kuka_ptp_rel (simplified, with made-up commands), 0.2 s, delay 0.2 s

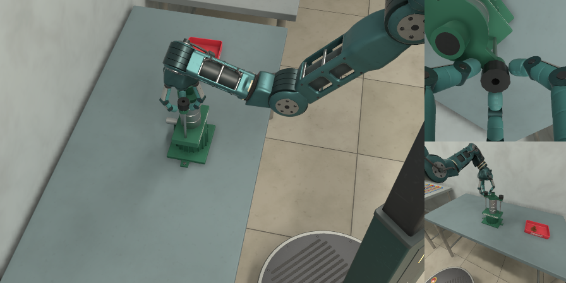R joints -42 30 79 -38 -94 -116, 481 273 253, -1 0 -100, -87 50 1, 37, tips 0 -27 152, 23 13 151, -23 13 152. Torso joints 833. Base. Camera -369 773 1363, 50 -35 -79, -57 -82 0

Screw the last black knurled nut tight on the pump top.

PTP_REL {A1 2.49, A2 -2.18, A3 3.61, A4 12.09, A5 5.70, A6 -19.60}
GRIP(38.3)
SET_thumb({thumb_x 0.0, thumb_y 6.8, thumb_z 0.4})
SET_index({index_x -7.2, index_y -3.9, index_z 0.4})
SET_middle({middle_x 6.1, middle_y -3.8, middle_z 0.6})
